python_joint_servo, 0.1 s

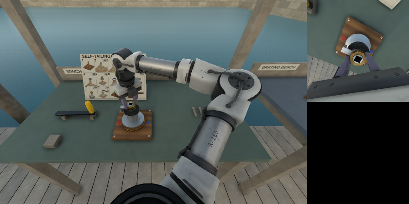R joints 50 109 -84 109 -70 89 26, 693 58 160, 1 0 -100, 56 -83 0, 45. Torso joints 592. Base. Camera 253 -8 570, 73 -7 -68, -10 -99 0
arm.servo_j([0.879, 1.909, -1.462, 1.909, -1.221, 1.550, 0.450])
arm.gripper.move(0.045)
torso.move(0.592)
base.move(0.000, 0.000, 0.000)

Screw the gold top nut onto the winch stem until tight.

arm.servo_j([0.880, 1.911, -1.462, 1.907, -1.213, 1.556, 0.971])
arm.gripper.move(0.035)
